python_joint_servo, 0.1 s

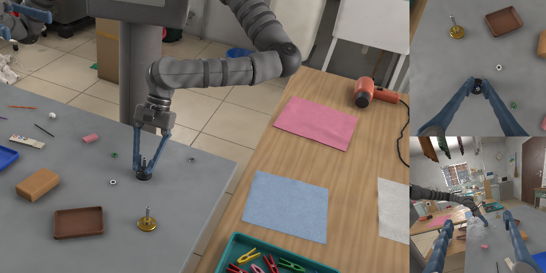R joints -16 26 39 137 -93 94 -72, 342 -238 1086, 42 91 -7, 91 -42 -3, 124. L joints 61 39 -84 113 -163 88 35, 530 108 814, 41 -12 -91, -28 -96 0, 17. Camera 1353 231 1539, -81 3 -59, -6 99 12
right.servo_j([-0.273, 0.453, 0.673, 2.384, -1.616, 1.632, -1.260])
right.gripper.move(0.124)
left.servo_j([1.062, 0.680, -1.470, 1.971, -2.850, 1.534, 0.611])
left.gripper.move(0.017)

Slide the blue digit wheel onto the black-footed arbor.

left.servo_j([1.056, 0.679, -1.471, 1.966, -2.855, 1.529, 0.614])
left.gripper.move(0.000)
